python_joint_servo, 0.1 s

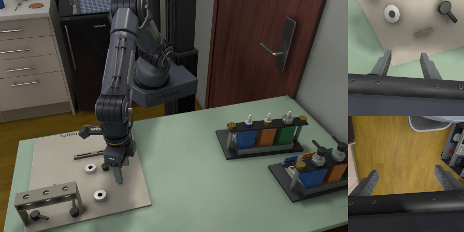R joints 20 -22 18 115 -13 85 -2, 251 -279 305, 0 0 -100, 0 100 0, 110. L joints 27 32 -34 77 6 59 86, 364 605 103, 0 1 -100, -59 -80 -1, 56. Torso joints 533. Base. Camera 510 1196 775, -37 -69 -62, -88 47 1
right.servo_j([0.354, -0.390, 0.316, 2.002, -0.231, 1.492, -0.042])
right.gripper.move(0.110)
left.servo_j([0.471, 0.556, -0.601, 1.341, 0.111, 1.030, 1.509])
left.gripper.move(0.056)
torso.move(0.533)
base.move(0.000, 0.000, 0.000)

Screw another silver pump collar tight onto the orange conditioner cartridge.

left.servo_j([0.442, 0.681, -0.601, 1.214, 0.154, 1.059, 1.658])
